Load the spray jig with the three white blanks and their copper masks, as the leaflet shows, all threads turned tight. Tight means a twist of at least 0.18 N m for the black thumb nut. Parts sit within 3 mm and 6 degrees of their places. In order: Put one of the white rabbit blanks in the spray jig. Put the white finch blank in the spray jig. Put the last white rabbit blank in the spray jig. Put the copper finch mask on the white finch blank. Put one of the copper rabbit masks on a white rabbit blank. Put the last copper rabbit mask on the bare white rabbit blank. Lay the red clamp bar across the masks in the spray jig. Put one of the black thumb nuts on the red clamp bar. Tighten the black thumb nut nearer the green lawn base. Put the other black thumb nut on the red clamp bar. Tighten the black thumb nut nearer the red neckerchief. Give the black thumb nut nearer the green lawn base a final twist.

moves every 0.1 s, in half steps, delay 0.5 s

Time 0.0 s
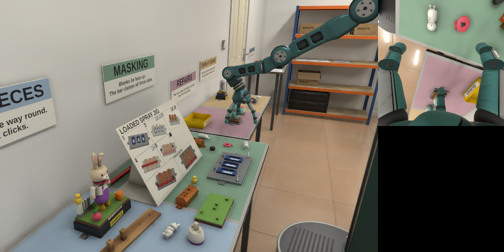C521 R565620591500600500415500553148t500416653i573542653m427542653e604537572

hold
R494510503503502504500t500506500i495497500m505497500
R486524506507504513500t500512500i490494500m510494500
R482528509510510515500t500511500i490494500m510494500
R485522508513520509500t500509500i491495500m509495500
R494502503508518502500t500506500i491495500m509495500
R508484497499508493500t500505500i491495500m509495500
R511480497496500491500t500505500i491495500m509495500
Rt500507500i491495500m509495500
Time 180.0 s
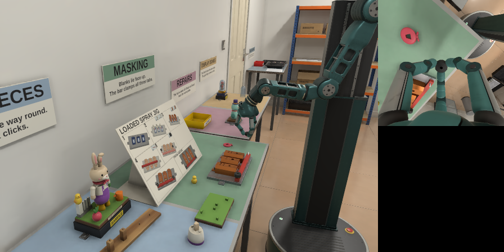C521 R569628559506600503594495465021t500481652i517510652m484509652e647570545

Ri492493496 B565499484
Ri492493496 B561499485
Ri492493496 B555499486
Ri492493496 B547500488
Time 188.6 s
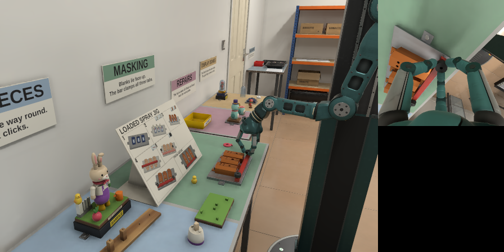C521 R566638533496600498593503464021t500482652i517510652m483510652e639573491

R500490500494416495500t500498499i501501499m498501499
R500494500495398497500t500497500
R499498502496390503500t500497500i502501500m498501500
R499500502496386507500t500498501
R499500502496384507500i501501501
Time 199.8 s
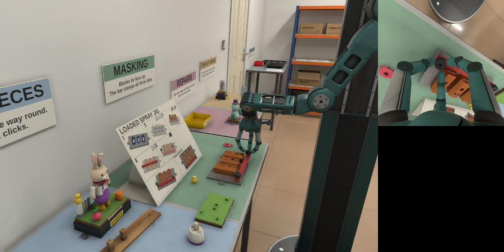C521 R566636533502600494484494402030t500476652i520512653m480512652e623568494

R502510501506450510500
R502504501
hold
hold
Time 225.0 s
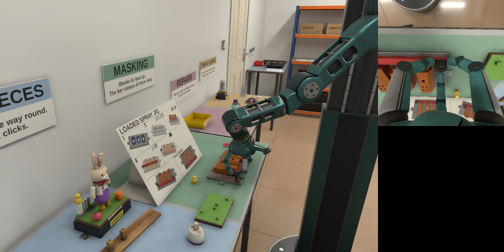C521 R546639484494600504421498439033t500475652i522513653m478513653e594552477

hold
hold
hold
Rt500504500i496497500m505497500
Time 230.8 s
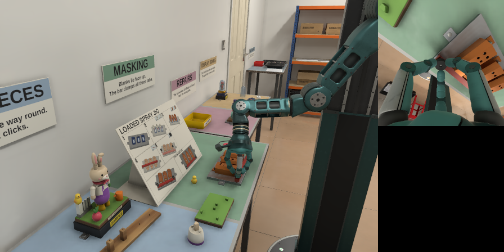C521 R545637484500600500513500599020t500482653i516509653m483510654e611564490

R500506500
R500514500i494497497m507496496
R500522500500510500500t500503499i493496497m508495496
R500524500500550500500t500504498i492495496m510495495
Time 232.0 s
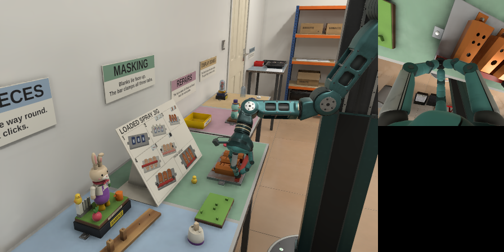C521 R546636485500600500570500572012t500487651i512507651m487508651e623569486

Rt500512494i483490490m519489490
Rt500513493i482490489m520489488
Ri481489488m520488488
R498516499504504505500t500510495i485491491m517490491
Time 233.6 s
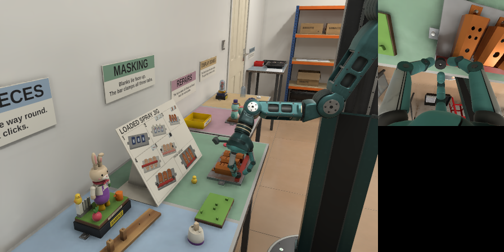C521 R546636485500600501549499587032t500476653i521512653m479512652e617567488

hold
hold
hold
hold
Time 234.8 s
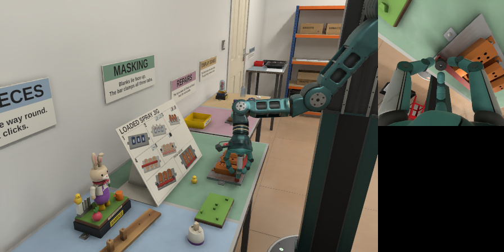C521 R546637484500600500513500599032t500476653i521512653m479512652e611563490

Rt500512492i485491490m516491490
Rt500522485i474485479m527484479
Rt500523487i473484480
Rt500518490i478487485m522487485
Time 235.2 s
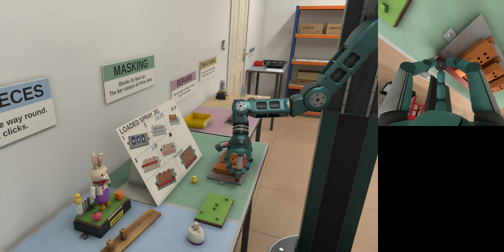C521 R545637484500600500513500599022t500481654i517510654m482510654e611563490

Rt500515491i478487484m523487484
Rt500516491i477487483
Rt500517490i476486482m524486482
R502506501m525485482
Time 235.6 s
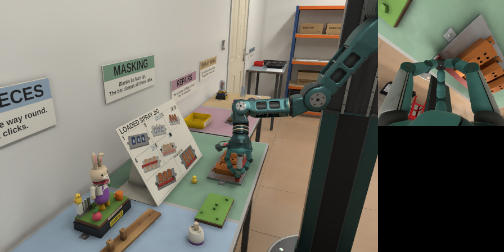C521 R545637485500600500513500599013t500487649i513507650m486508650e611563490

R502514501t500518489i475485481m526485481
R502520501501510498500t500519489i474485480m527484480
R502522501501550498500
R502522501501592498500
R502522501501612498500
R503524499501616498500
R501524498501610498500
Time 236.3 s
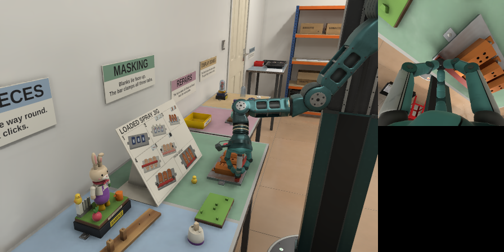C521 R545637485500600500514500599013t500487649i513507650m486508650e611563490

R501524498501602498500
R498524499500572500500
R498524499500536500500
hold
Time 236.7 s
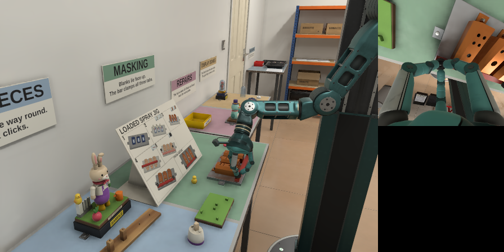C521 R546637485500600500569500572012t500487649i512507650m486508650e623569486

hold
R498518499t500519488
R498512499t500515491i478487484m523487484
R498510499t500504498i492495495m510494495
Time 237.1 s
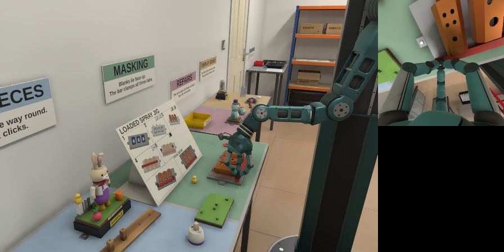C521 R546637485499600499597501522013t500486649i512507650m486508650e628571484

R498508499t500492502i506503501m496502501
R498506499t500488503i509505503m492504503
R498502499t500487504i511506504m491505503
R498488499t500489503i507504502m491505503
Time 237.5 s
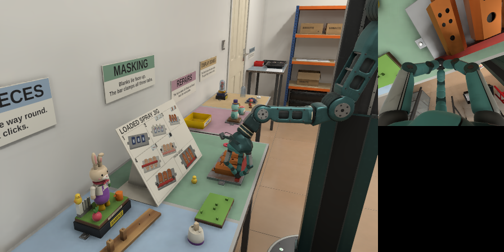C521 R546637485500600499598501521013t500486649i512507650m486508650e628571484

R500476500t500498501i502501501m497502501
R503480499t500501500m500500499
Rt500503499m501499499
R500500500i500500499
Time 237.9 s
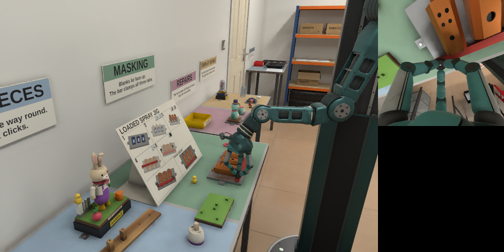C521 R546637485500600499598500520025t500478651i518510651m482510651e628571484

hold
R500498500t500497500i502501499m498501500
R509484500t500492500i507504500m493504500
R522470500501500498500t500487500i512507500m489507500
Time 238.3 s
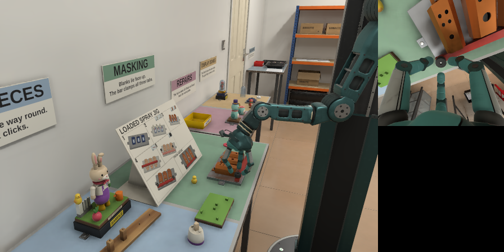C521 R546633484500600499598500519035t500474653i522513653m478513652e629571484

R537452499t500484500i515509500m486508500
R548438498t500483500i516509500m484509500
R556426498t500482500i516509500m484509500
R559420499t500482500i516509500m484509500
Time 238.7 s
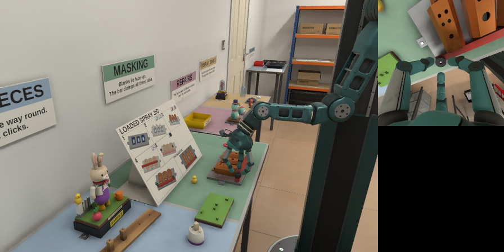C521 R546633484500600500598500519036t500473652i523513652m477513652e630572484

R556424500499500497500t500482500i516509500m484509500
R550436499t500483500i516509500m484509500
R537454499501500498500t500485500i516509500m484509500
R525468500t500483500i516509500m484509500
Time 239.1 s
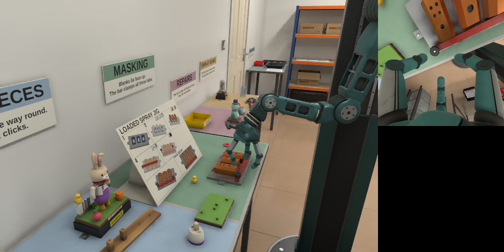C521 R554622484500600500598500519075t500453653i540523652m461523652e638573483

R513484500500500500500t500489500
R504494500t500493500
Rt500496500
Rt500499500
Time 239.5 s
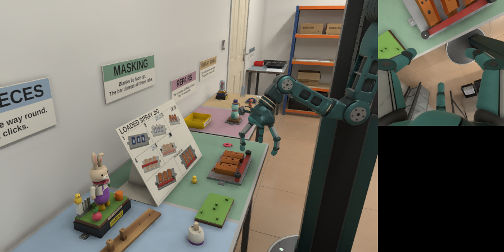C521 R566607484500600500598500519121t500431653i559534653m441534653e644574483

hold
hold
hold
hold
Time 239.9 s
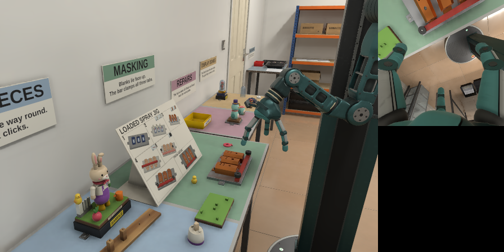C521 R568604484500600500598500519148t500416653i573542653m427542653e645574483

hold
hold
hold
hold
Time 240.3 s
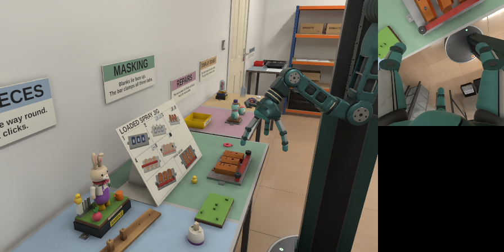C521 R568604484500600500598500519148t500416653i573542653m427542653e645574483

hold
hold
hold
hold
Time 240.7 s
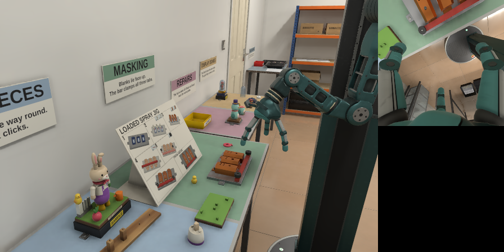C521 R568604484500600500598500519148t500416653i573542653m427542653e645574483

done
